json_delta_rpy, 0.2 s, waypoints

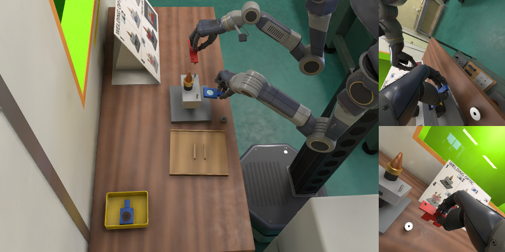R 473 -242 133, 38 0 -93, 93 0 38, 1, tips 15 37 124, 24 53 125, 6 54 125, -10 43 56, -22 42 50. L 391 -57 80, 38 -6 -92, 11 99 -2, 11, tips 15 -33 124, 23 -59 125, 6 -59 125, -10 -43 56, -22 -42 51. Base. Camera 624 762 1093, -8 -55 -83, -100 7 5

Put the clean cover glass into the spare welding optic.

{"right": {"position": {"x": 0.0, "y": 0.8, "z": 0.4}, "rotation": {"roll": -0.4, "pitch": 0.4, "yaw": 0.4}, "grip": 0.00, "thumb": {"thumb_x": 1.8, "thumb_y": 17.1, "thumb_z": -6.7}, "index": {"index_x": -2.9, "index_y": -10.8, "index_z": -4.9}, "middle": {"middle_x": -0.4, "middle_y": -6.3, "middle_z": -3.1}, "ring": {"ring_x": -0.2, "ring_y": -0.5, "ring_z": -0.3}, "little": {"little_x": 0.4, "little_y": 0.0, "little_z": -0.1}}, "left": {"position": {"x": 10.0, "y": -2.8, "z": 0.5}, "rotation": {"roll": -0.2, "pitch": -0.1, "yaw": 0.0}, "grip": 0.00, "thumb": {"thumb_x": 1.6, "thumb_y": -18.3, "thumb_z": -6.1}, "index": {"index_x": -1.7, "index_y": 8.0, "index_z": -2.6}, "middle": {"middle_x": 0.1, "middle_y": 9.4, "middle_z": -4.0}, "ring": {"ring_x": -0.2, "ring_y": -0.3, "ring_z": -0.3}, "little": {"little_x": 0.6, "little_y": 0.9, "little_z": -0.3}}, "base": {"forward": 0.6, "left": 0.4, "turn_left": 0.0}}
